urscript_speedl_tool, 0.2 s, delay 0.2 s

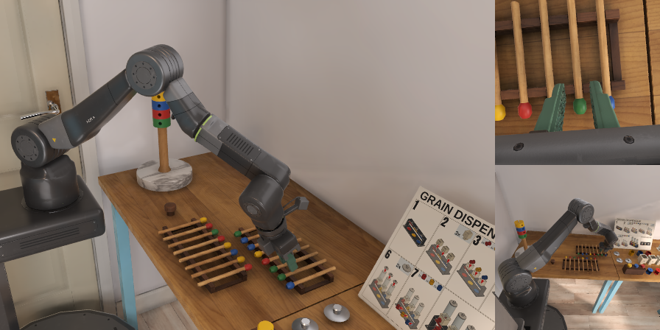R 118 741 980, 35 91 21, 51 0 -86, 26. Camera 800, 1 44 90, 100 -2 0

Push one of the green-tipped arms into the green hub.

speedl(in_tool([0.077, -0.002, 0.103, 0.00, 0.00, 0.00]), a=5)
rq_move(195)
